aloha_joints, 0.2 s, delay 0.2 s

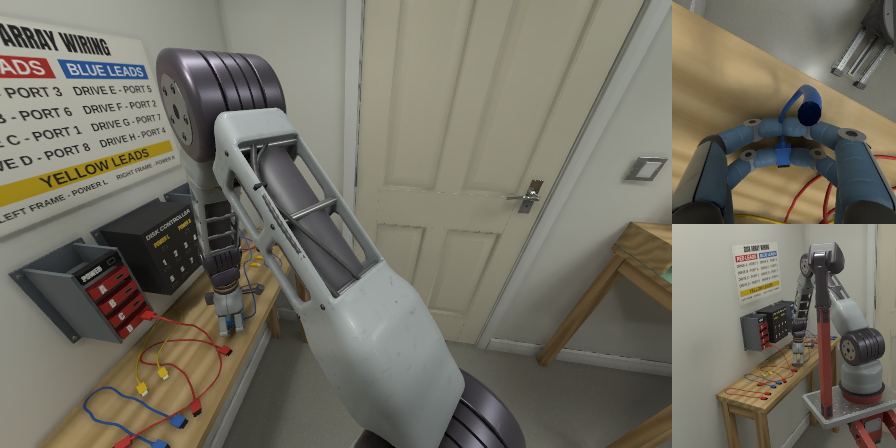R joints -6 42 112 8 24 -160, 796 68 817, 3 6 -100, -93 37 0, 0, tips 18 -6 129, 18 4 129, -18 13 129, -18 -15 130. Torso joints 419. Base. Camera 277 132 1414, 65 -56 -51, -65 -76 0
[-0.102, 0.730, 1.956, 0.146, 0.427, -2.788, 0.00, 0.018, -0.006, 0.129, 0.018, 0.004, 0.129, -0.018, 0.013, 0.129, -0.018, -0.015, 0.130, 0.419, 0.000, 0.000, 0.000]

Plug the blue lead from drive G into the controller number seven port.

[-0.101, 0.714, 1.958, 0.144, 0.441, -2.786, 0.00, 0.018, 0.009, 0.118, 0.018, -0.019, 0.110, -0.018, -0.012, 0.112, -0.018, 0.012, 0.111, 0.419, 0.000, 0.000, 0.000]
